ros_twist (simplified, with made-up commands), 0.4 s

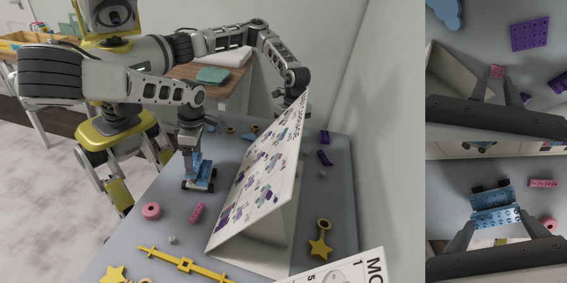R 322 23 92, 0 0 -100, 57 -82 0, 89. L 438 365 51, 11 -7 -99, 49 87 -1, 30. Base. Camera 744 -332 574, -55 57 -61, 72 70 0

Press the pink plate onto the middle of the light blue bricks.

right_twist: {linear: {x: 0.000, y: 0.000, z: 0.000}, angular: {x: 0.00, y: 0.00, z: 0.00}}
right_gripper: {position: 0.078}
left_twist: {linear: {x: 0.014, y: -0.001, z: -0.009}, angular: {x: 0.02, y: 0.00, z: -0.04}}
left_gripper: {position: 0.030}
cmd_vel: {linear: {x: 0.000, y: 0.000}, angular: {z: 0.000}}
